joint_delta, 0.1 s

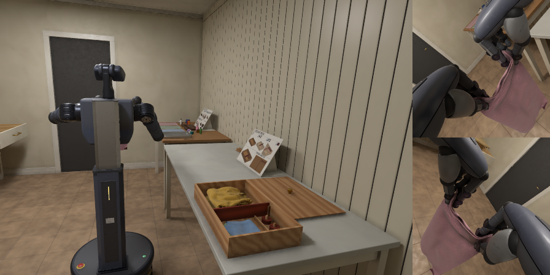R joints 47 19 -23 125 46 -102 15, 494 -71 302, 16 14 -98, 75 62 21, 0, tips 13 40 122, 21 48 125, 4 50 126, -12 47 122, -28 49 109. L joints 75 30 -62 128 45 -93 61, 480 21 302, 19 -8 -98, -90 37 -21, 0, tips 13 -43 125, 21 -54 127, 3 -52 128, -13 -47 121, -28 -49 109. Torso joints 714. Base. Camera -1576 -145 605, 94 -28 -21, -28 -96 4

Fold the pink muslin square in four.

R499501501500501501499500t507531484i497479489m501487494r500501500l500500500 L500499499499500499500500t504478492i499517494m502510495r500500500l500500500 B434500500
